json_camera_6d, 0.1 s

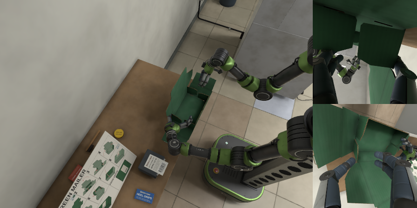R 281 -140 1313, -31 71 63, -10 64 -76, 44, tips 0 -31 145, 12 30 146, -12 30 146. L 155 70 1292, 52 -64 57, -85 -35 39, 123, tips 0 76 144, 12 -68 145, -12 -60 147. Base. Camera 2043, -1 -48 -88
{"right": {"position": [0.281, -0.140, 1.313], "rotation": [0.946, 0.300, 0.125, -0.101, 0.637, -0.764], "gripper": 0.044, "thumb": [0.000, -0.031, 0.145], "index": [0.012, 0.030, 0.146], "middle": [-0.012, 0.030, 0.146]}, "left": {"position": [0.155, 0.070, 1.292], "rotation": [0.048, 0.689, 0.723, -0.853, -0.348, 0.388], "gripper": 0.123, "thumb": [0.000, 0.076, 0.144], "index": [0.012, -0.068, 0.145], "middle": [-0.012, -0.060, 0.147]}, "base": [0.000, 0.000, 0.000]}

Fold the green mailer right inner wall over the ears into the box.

{"right": {"position": [0.311, -0.190, 1.323], "rotation": [0.887, 0.448, 0.116, -0.138, 0.495, -0.858], "gripper": 0.047, "thumb": [0.000, -0.033, 0.146], "index": [0.012, 0.031, 0.147], "middle": [-0.012, 0.032, 0.147]}, "left": {"position": [0.157, 0.073, 1.298], "rotation": [0.018, 0.677, 0.736, -0.857, -0.369, 0.361], "gripper": 0.119, "thumb": [0.000, 0.076, 0.145], "index": [0.012, -0.063, 0.147], "middle": [-0.012, -0.059, 0.147]}, "base": [0.000, 0.000, 0.000]}
